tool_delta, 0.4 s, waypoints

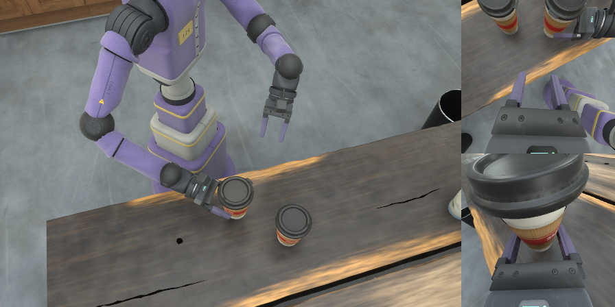R -7 894 397, 90 28 -34, -35 0 -94, 59. L 101 784 542, -20 76 -61, -95 0 32, 40. Camera 1746, -1 85 53, 100 1 0

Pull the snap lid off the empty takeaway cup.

R497440523531500491497 L500500500
